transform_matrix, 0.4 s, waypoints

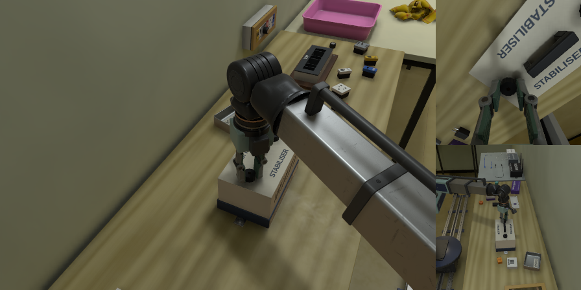R 671 -356 123, 0 0 -100, -70 -71 0, 25. Camera 488 101 639, 37 -65 -67, -88 -47 -3
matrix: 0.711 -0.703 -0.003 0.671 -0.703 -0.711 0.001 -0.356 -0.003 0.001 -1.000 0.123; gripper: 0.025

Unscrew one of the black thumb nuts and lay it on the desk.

matrix: 0.260 -0.966 -0.002 0.671 -0.966 -0.260 0.001 -0.356 -0.001 0.002 -1.000 0.125; gripper: 0.037
